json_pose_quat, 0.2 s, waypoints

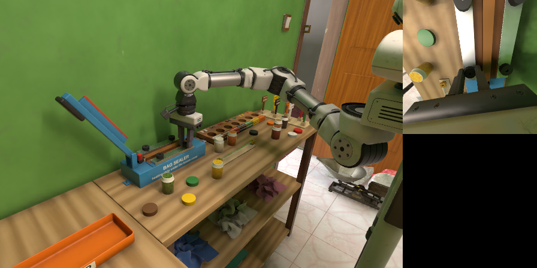R 729 184 83, 1 -2 -100, 99 15 1, 25. Base. Camera 149 743 495, 61 -67 -42, -73 -68 4
{"arm": {"position": [0.729, 0.184, 0.083], "rotation": [0.011, 0.651, 0.759, -0.005], "gripper": 0.025}, "base": [0.000, 0.000, 0.000]}

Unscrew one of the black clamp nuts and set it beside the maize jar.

{"arm": {"position": [0.729, 0.184, 0.084], "rotation": [0.009, 0.440, 0.898, -0.005], "gripper": 0.014}}
